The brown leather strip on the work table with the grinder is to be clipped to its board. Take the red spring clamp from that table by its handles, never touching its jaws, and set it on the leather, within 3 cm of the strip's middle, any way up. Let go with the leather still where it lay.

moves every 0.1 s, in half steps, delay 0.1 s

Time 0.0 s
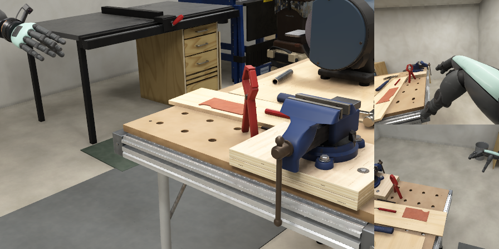C521 R411566569580559496525461411096t515488623i526605624m505606625r484606622l460602603e302539561

hold
R508500500502500500500t500503501i500497501m500496500r500496500l501497501
R523500497506500501500t500507501i499493501m500493500r501493500l501495503
R544500494512500501500t500510501i499490501m500490500r501491500l501493503
R563502485516502502500t500506500i500496500m500495500r500495500l501495503
R579500477520502502500t500504500i500497500m500495500r500495500l501496502
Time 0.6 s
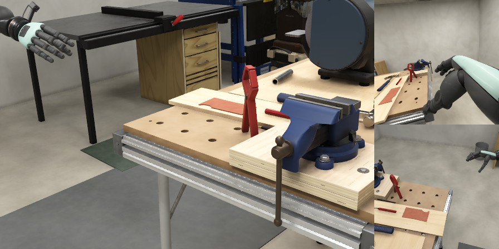C521 R418566568580560500525467409085t515497624i525596626m505598625r485598622l462596606e305538562

R591494469522500503500t500505501i500498500m500498500
R591490459522500503500t500515501i499492501m500496500
R589488450520502502500t500501500i500499500m500499500
R583486443520502502500t500504500i500499500m500498500
R578482435520502502500t500493499i500503499m500501500
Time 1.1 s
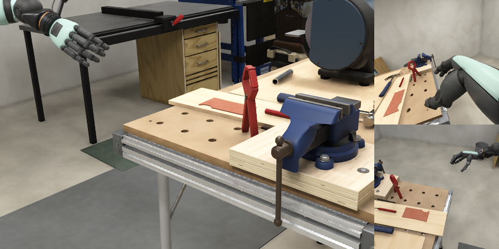C521 R442564558579561511524486404073t515505625i525592626m505594625r485594622l462593608e319535564

R566482435516502502500
R554482440512500501500m500501500
R535488453510500502500
R522490466506502501500
R512494482
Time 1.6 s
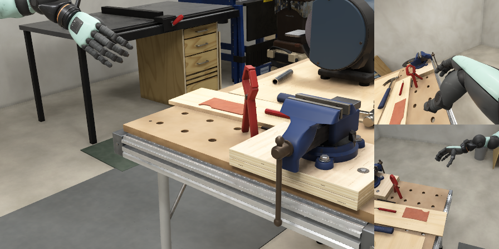C521 R457560543578560518523499403079t515500624i525594625m505594625r485594622l462593608e331532559

hold
hold
hold
hold
B501500500
B507503500
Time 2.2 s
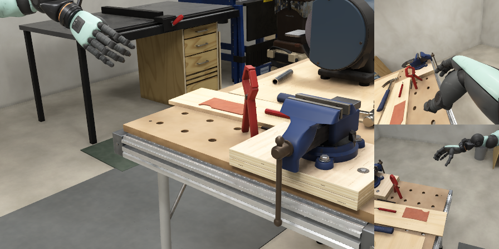C521 R459560541578560518523499403079t515500624i525594625m505594625r485594622l462593608e332531558

B519508500
B531513500
B542516500
B549519500
B554521500
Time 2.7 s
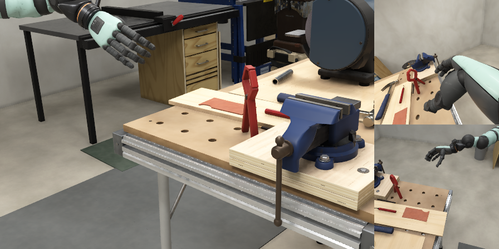C521 R474560535578560518523499403079t515500624i525594625m505594625r485594622l462593608e345531553

B556523499
B556522499
R500500500502500500500 B552521500
B545518500
B536514500
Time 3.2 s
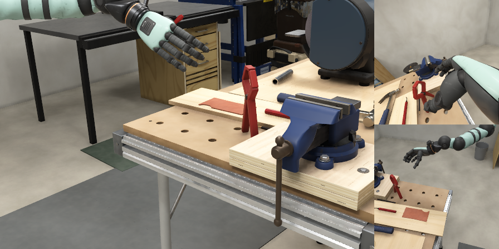C521 R504560521578560518522500403079t515500624i525594625m505594625r485594622l462593608e375531540

B525510500
B513505500
hold
hold
hold
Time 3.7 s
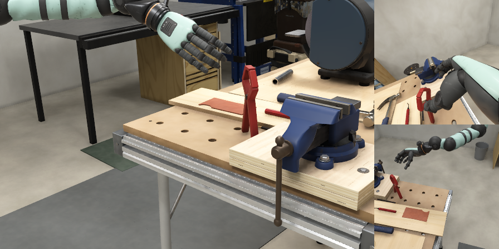C521 R513560517578560518522500403079t515500624i525594625m505594625r485594622l462593608e387531535

hold
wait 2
R500508500e500508500
R500522500e500522500
R500536500e500536500
R500544500e500542500
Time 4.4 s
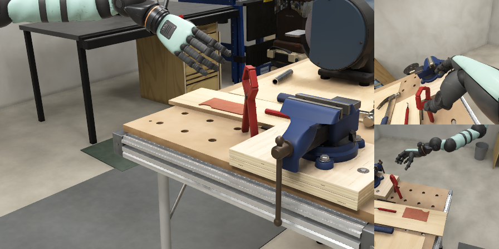C521 R513562518578560518522500403079t515500624i525594625m505594625r485594622l462593608e387533535

R500552500e500542500
R500548500e500540500
R500540500e500540500
R500540500e500540500
R500540500e500540500
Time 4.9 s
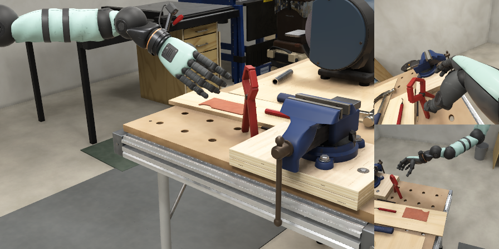C521 R513575518578560518522500403079t515500624i525594625m505594625r485594622l462593608e387545535

R500540500e500540500
R500536500e500540500
R500536500e500540500
R500536500e500540500
R500528500e500538500
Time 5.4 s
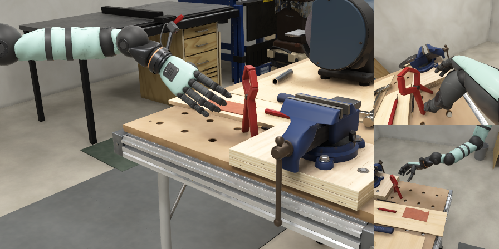C521 R513586518578560518522500403079t515500624i525594625m505594625r485594622l462593608e386556535

Re500522500
R500502500
hold
hold
hold
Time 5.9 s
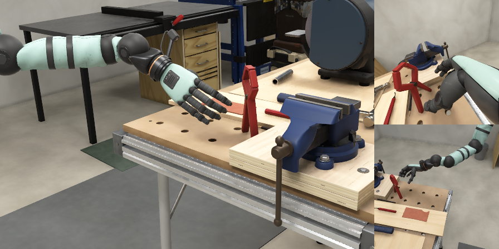C521 R513589517578560518522500403079t515500624i525594625m505594625r485594622l462593608e387561535

R512510503
R527520506
R545528510
R555534512
R553534512
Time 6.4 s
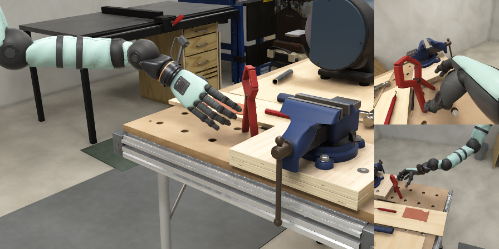C521 R520595519578560518522500403079t515500624i525594625m505594625r485594622l462593608e392558536

R547532510
R535524508
R523514505
R510508502
hold
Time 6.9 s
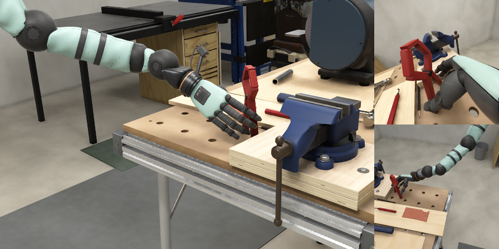C521 R530601521578560518522500403079t515500624i525594625m505594625r485594622l462593608e407548538

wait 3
Rt500504500i500496500m500497500r500497500l501497501
Rt500508500i499493500m500493500r501493500l501494502
Rt500510500i499490500m500490500r501491500l502492501
Rt500511500i499490500m500489500r501490500l502491501
Rt500511500i499489500m500489500r501489500l502490500
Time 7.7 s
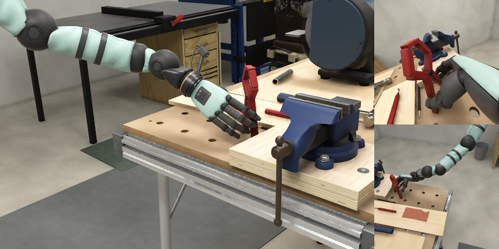C521 R530601521578560518522500403062t515509624i524585625m505586625r486586622l464585610e407548538

Rt500499500i499490500m500501500r501489500l502491500
Rt500507500i500499500m500498500r500497500l500498500
Rt501517498i500497499m500496499
R500502500t501526496i500493499m500494499
Rt501523497i499490499m500493499
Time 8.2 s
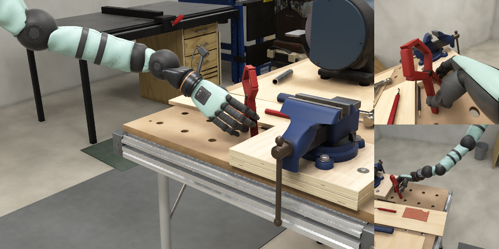C521 R530601522578560518522500403055t515513624i524580625m505585626r487577622l466578610e407548538

Rt501523496i499487498m500489498r500498500l500498500
Ri499486498m500488498r500497500
hold
Rl500499500
hold
R498496500
R498486500
R500472500
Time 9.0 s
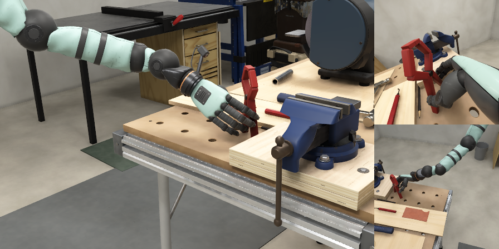C521 R530601521578561518522500403053t514514624i523580625m505585625r487575622l466576610e407548538

R504458501
R502460500t503522496i499487498m500488498r500498500l500498500
R502468500
R500482500
hold
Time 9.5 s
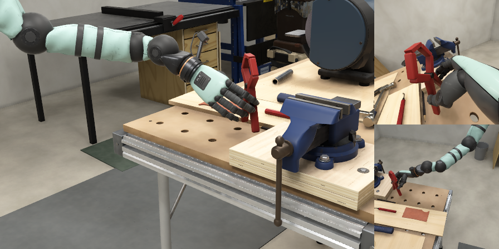C521 R530592521578560518522500403049t514516624i523578625m505582625r487573622l466574610e405549538

hold
hold
R497498514
R495496530500498500500
R491496549500494500500
R488494563500490500500
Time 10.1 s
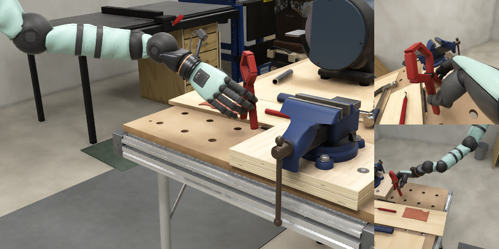C521 R530591525578560519523500403049t514516624i523577625m505582625r487573622l466574610e404550539

R484492580500486500500
R486492589500484500500
R483492593500482502500
R483490595500482502500
R483492595500482500500t504523495
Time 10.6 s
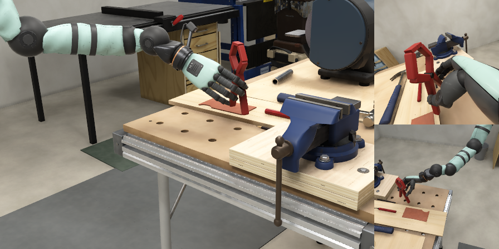C521 R525589547574561528536500407049t514516624i523577625m505582625r487573622l466574610e399553545

R483498593500482500500
R486508581500486500500
R489520567502488500500
R493526541502492500500
R496528518
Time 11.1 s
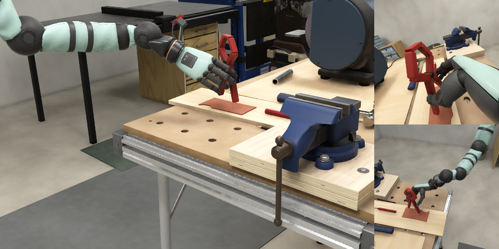C521 R521590571569561539549501413049t516516624i523578625m505582625r487573622l466574610e395553552

R501522506
R500514500
hold
hold
R500502500
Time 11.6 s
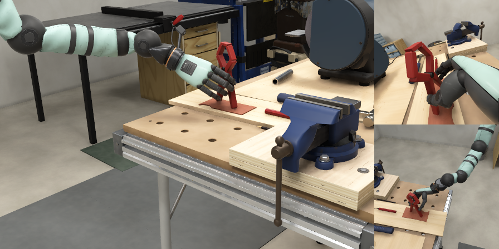C521 R520595574568561540550501413049t516516624i523578625m505582625r487573622l466574610e396552553

hold
Rt501523495m500490498
R500502502496500499500
R499502504494500499500
R497500503495500497500
R497502503495500497500
R499502504
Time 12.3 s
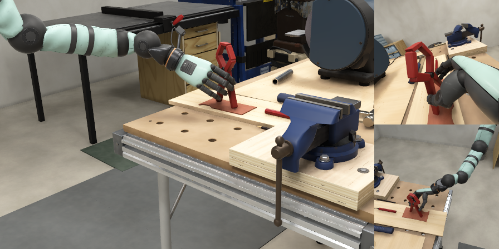C521 R520595574569561538550497413049t515516624i523578625m505582625r487573622l466574610e396552553

hold
hold
Rt500517497i499491499m500492499
Rt500506500i500497500m500497500
Rt500499500i500501500m500501500
Rr500501500l500501500
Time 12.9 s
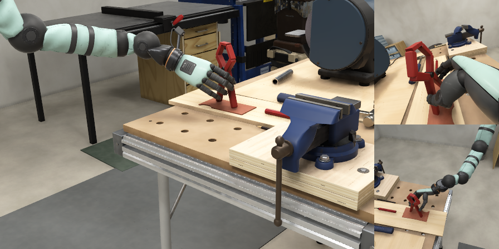C521 R520596574570561537550496413050t516515624i523578625m505583626r487573622l466574610e396552554

Rr500502500l500502500
Rt500499500i500501500m500501500r500502500
Rt500497500i500502500m500503500r500504500l499504500
Rt499491500i501507500m500507500r499508500l499506500
Rt499490500i501509500m500509500r499514500l497513499
Rt499491500i501508500m500507500r499513500l498512499
